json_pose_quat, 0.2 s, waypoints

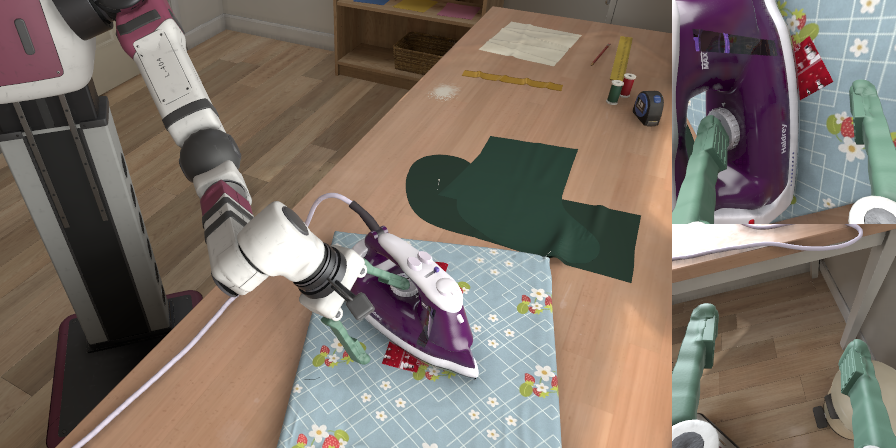R 466 -285 88, 70 54 -47, 41 -84 -35, 100. L 535 461 80, 6 59 -80, 56 -68 -47, 100. Camera 1037 274 685, -75 19 -63, 27 96 -2
{"right": {"position": [0.466, -0.285, 0.088], "rotation": [0.260, -0.849, -0.105, -0.447], "gripper": 0.100}, "left": {"position": [0.535, 0.461, 0.080], "rotation": [0.292, -0.909, -0.273, -0.118], "gripper": 0.100}}

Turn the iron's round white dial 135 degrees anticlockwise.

{"right": {"rotation": [0.259, -0.850, -0.105, -0.447]}, "left": {"position": [0.525, 0.453, 0.078], "rotation": [0.277, -0.935, -0.199, -0.099]}}
